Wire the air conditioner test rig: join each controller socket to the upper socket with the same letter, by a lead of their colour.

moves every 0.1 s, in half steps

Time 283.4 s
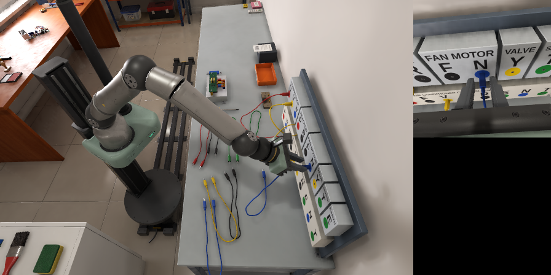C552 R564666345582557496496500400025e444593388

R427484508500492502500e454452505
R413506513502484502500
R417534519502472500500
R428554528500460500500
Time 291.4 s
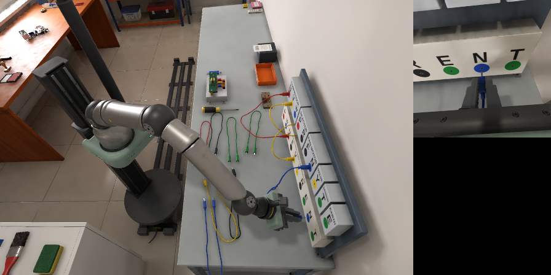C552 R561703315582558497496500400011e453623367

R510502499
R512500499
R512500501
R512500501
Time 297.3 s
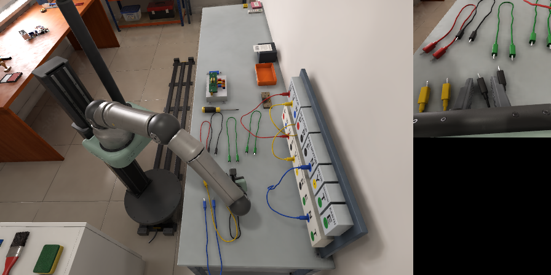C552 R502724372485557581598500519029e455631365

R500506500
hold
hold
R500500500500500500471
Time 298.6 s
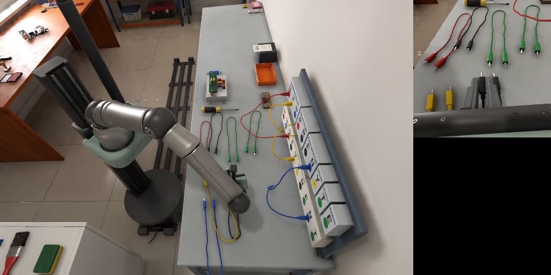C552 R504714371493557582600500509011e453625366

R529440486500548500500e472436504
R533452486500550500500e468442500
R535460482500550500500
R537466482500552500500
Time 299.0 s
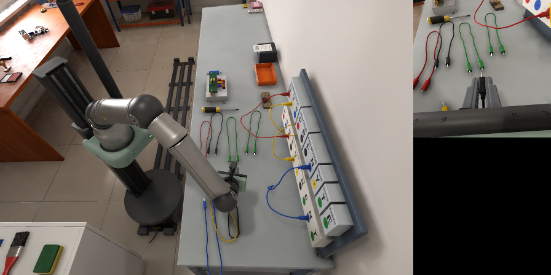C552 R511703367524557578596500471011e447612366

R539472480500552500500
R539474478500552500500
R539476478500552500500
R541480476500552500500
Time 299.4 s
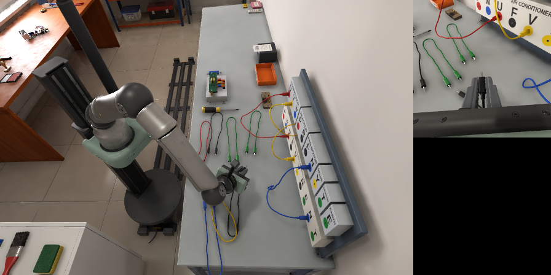C552 R520698362552557563577501436011e441602368

R544484474500552500500
R546486475498550500500
R548490475498550500500
R550494473500552498500
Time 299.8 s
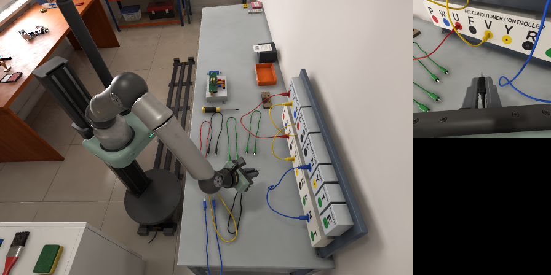C552 R530695357572557538547500412011e439597372

R552498471500552498500e509490527
R556500469500552500500
R564506470498552500500
R570512470498548500500
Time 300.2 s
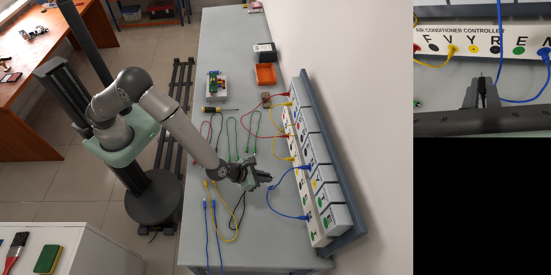C552 R543696350582557508509500400011e442596378

R582526473500534500500
R590534475500520500500
R575532482
R550522493
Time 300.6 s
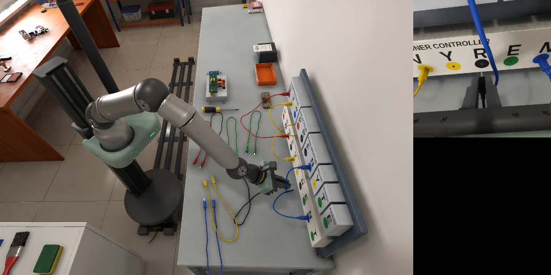C552 R560703346582558497496501400011e451607378

R526512497498500498500
hold
R502500500
hold
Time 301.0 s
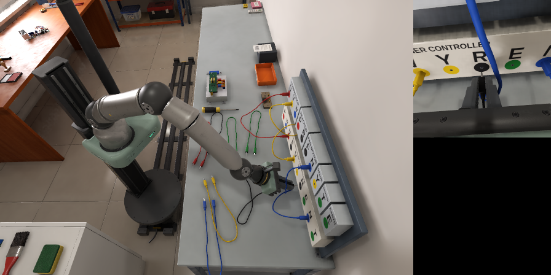C552 R562704345582557497496500400011e453611378

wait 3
R502500500
R508500498
R510500499
R512498499
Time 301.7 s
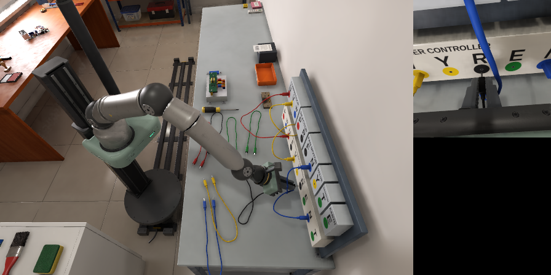C552 R563704345582557497496500400011e453611378

R512498499
R510502499
R510500499
R512500499
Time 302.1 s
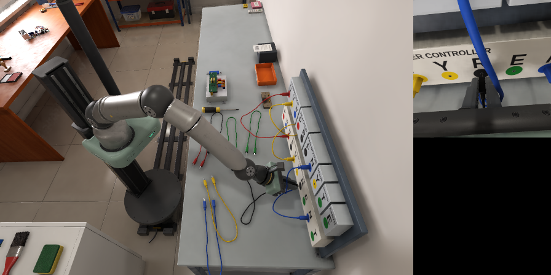C552 R565704345582557497496500400011e454613377

R514500499
R516500499
R516500499
R518500499
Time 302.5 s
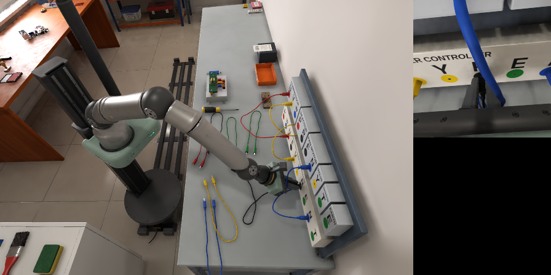C552 R567703345582558497496500400011e454614377

R520500499
R516500499
hold
hold
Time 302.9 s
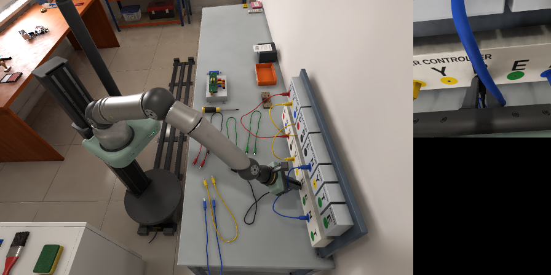C552 R568703345582558497496500400011e454615376

hold
R508500500
R502500500500500498514
R500500500
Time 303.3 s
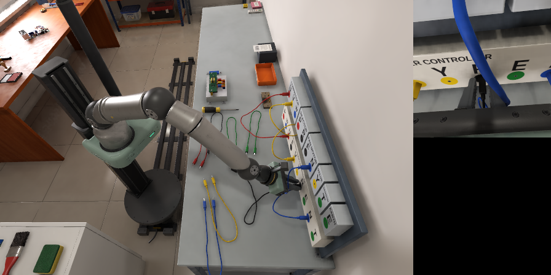C552 R568703345582557497496500400025e454615377

hold
hold
hold
hold
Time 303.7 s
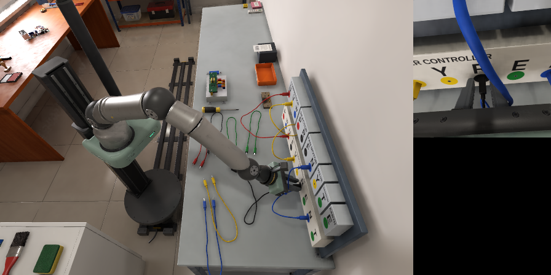C552 R568703345582557497496500400025e454615377

hold
hold
R490492499
R478484501
R460472502
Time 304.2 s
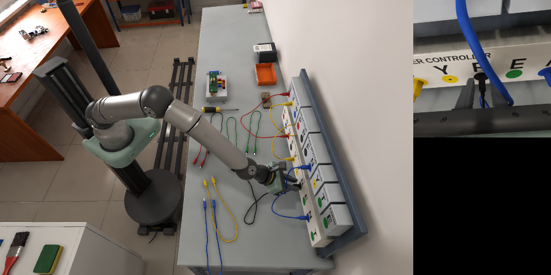C552 R566702345582557497496500400025e453612377

R446462503
R434454502
R428452504500498500511
R415466507500492502500
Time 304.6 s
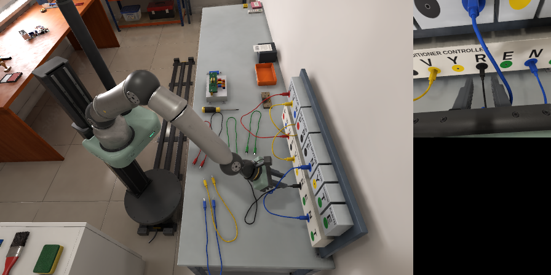C552 R554694346582557497496500400029e444598379

R405480511500482502500
R413490515500466500500
R425496520500452500500
R437502520502446500500
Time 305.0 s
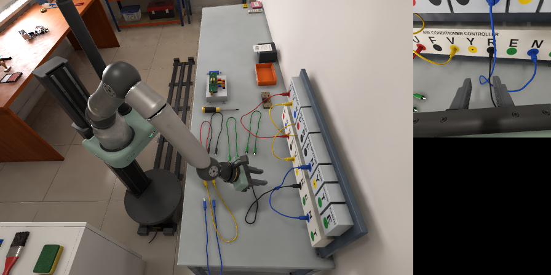C552 R533689349581557515519499402036e434590375

R443504521502444502500e495512474
R451508521500442502500
R459508522500442502500
R463510518502444502500
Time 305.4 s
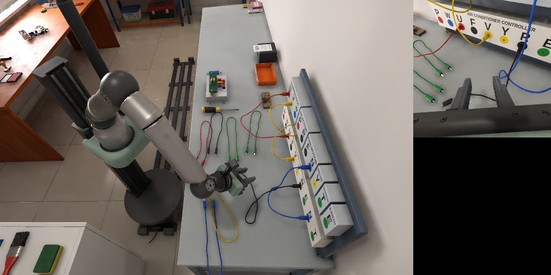C552 R522690353567557547558500418036e434594370

R467512516500444500500
R473516517500442500500
R477516517500444500500
R479518517500444500500
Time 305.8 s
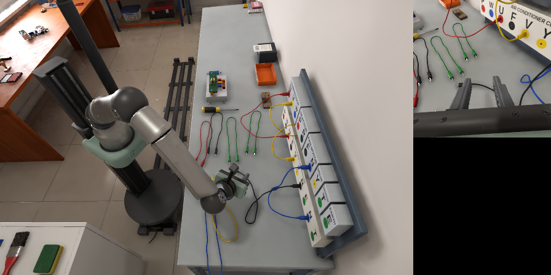C552 R516692356545558569584500445036e439604364

R481518517500444500500
R487522515502444500500
R491526514502446500500
R497534514500446500500
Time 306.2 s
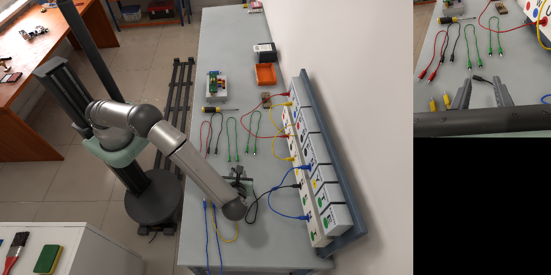C552 R512698360508557582600500490036e447618361

R503536514500446500500
R509536513500460502500
R512534507500474500500
R510520505
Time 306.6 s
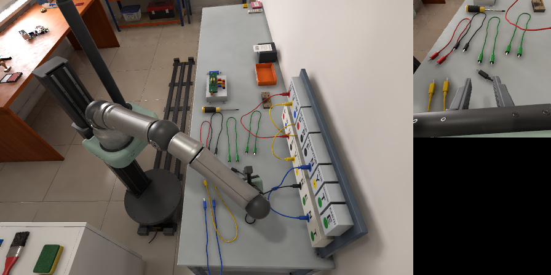C552 R514705362482557580598500522036e455637362

R504506502500496500500
hold
R500500500
R500502504500500500497
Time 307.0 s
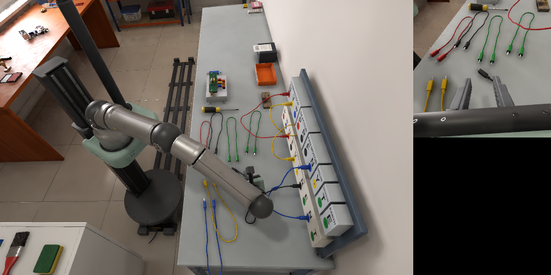C552 R514706362481557580597500523036e456639363

R495508520500488500500
R488514539500474500500
R485526553500466500500
R485536555500466500500
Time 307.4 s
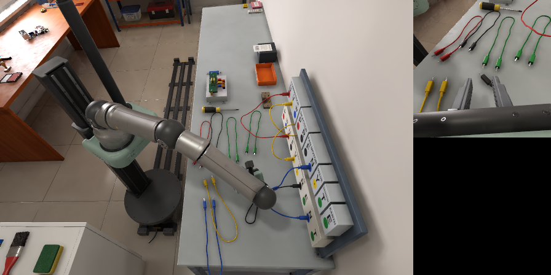C552 R512709368471557577593500536033e459640368

R487550551500476500500
R489556545500488500500
R494550528
R499540512
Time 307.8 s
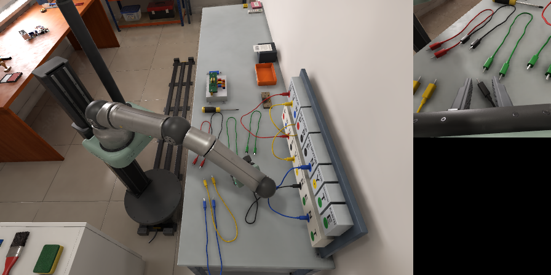C552 R510721379459557571587500550033e462644373

R500526504500500500500
R500514502
hold
hold
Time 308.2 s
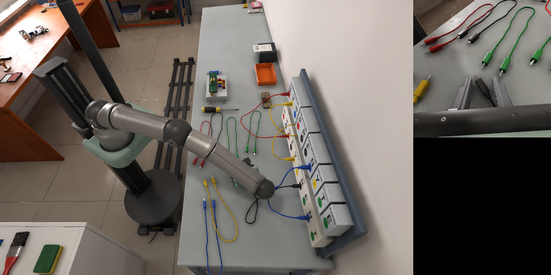C552 R509725380459557571587500550033e463647373

R500500498500500500467
hold
hold
hold
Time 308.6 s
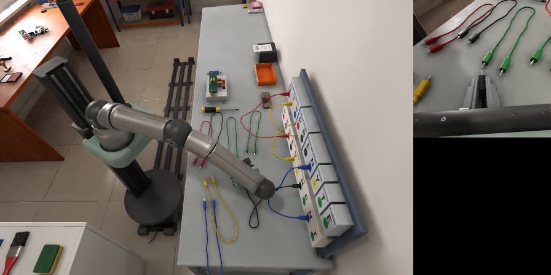C552 R509725380459557571587500550011e462647373

hold
hold
R502474500
R504446500500502500500
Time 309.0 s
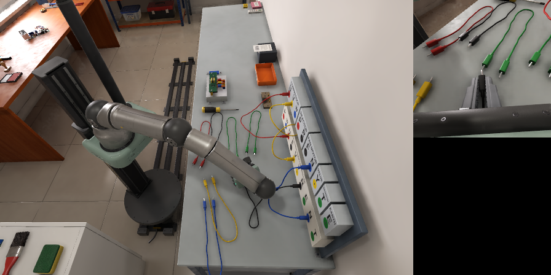C552 R510723380459557571587500550011e462645373

R508428502498518502500e490430503
R514424503498538506500e480414499
R518428503498548508500
R520438503498552508500
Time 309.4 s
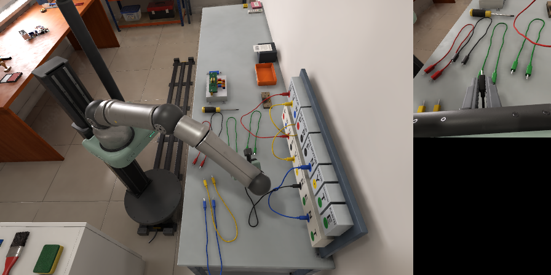C552 R512707380475557578596504528011e458628373

R524446503500554508500
R524448501500554508500
R526452499501554510500
R526456499502554508500
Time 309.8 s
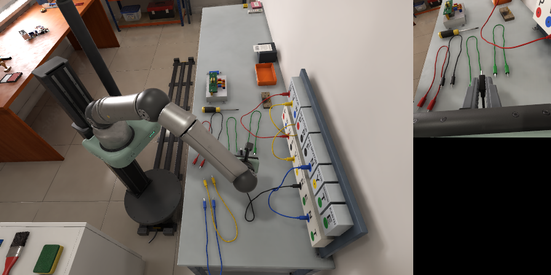C552 R518695381505557582599511487011e451612373

R528458498502554508500
R528460498504554508500
R530462496504554508500
R532464496504554506500
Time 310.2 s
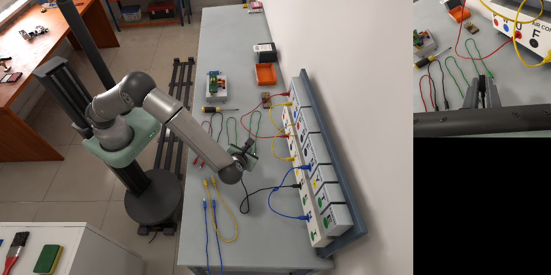C552 R525685380538556574581519444011e444599376

R534464496506552506500
R534466494506554506500
R535468492506554504500
R537468492506554504500e478464537
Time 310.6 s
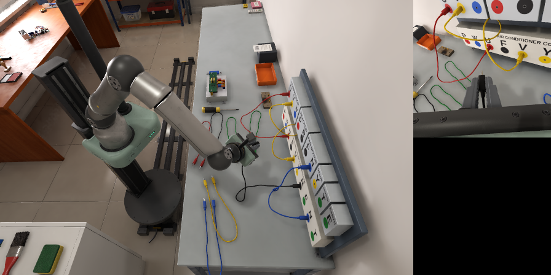C552 R532679379560555558555524420011e437589382

R542470492508554504500e484470539
R546470493508554502500
R551472489508554502500
R557474489508552502500
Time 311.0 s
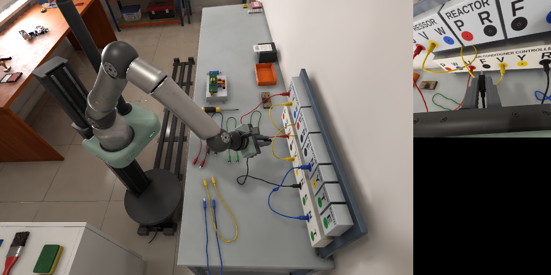C552 R543672377578555530514532406011e434584390

R573478490506542500500
R587482493504530498500
R578490494
R558496497500504500500
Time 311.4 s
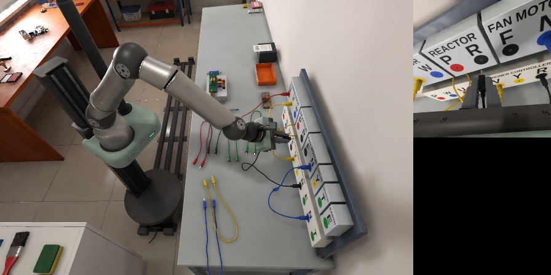C552 R560669375583554516496534406011e439587393

R530500498
hold
R500498500
hold
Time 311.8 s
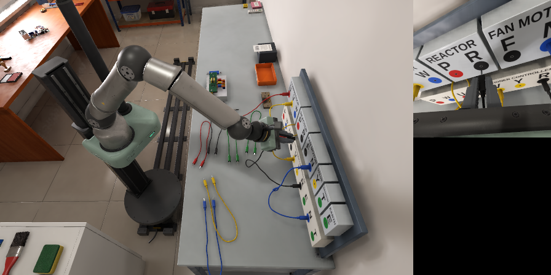C552 R562669375583554516496534406011e442589393

hold
hold
hold
R504500500
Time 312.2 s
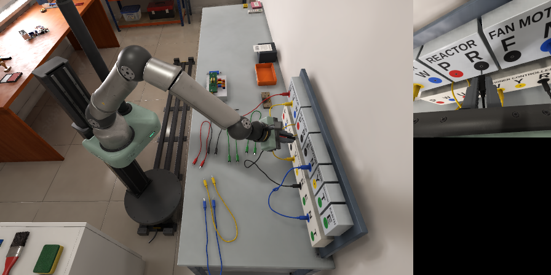C552 R562669375583554516496534406011e442589393

R508500500
R510500499
R510500499
R512500501
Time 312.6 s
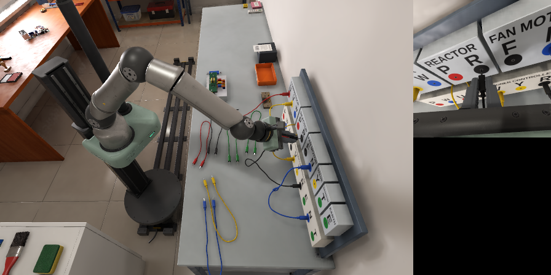C552 R564669375583554516496534406011e443591393

R512500501
R510500499
R512500501
R516500501
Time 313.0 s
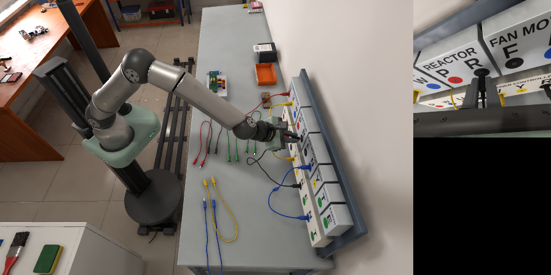C552 R566669375582554516496534406011e444592393

R518500501
R516500501
R520500499
R522500499
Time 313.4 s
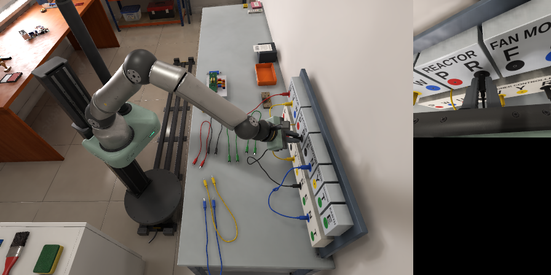C552 R568669375582555517496534406011e445593393

hold
R516500501
hold
hold
R508500500
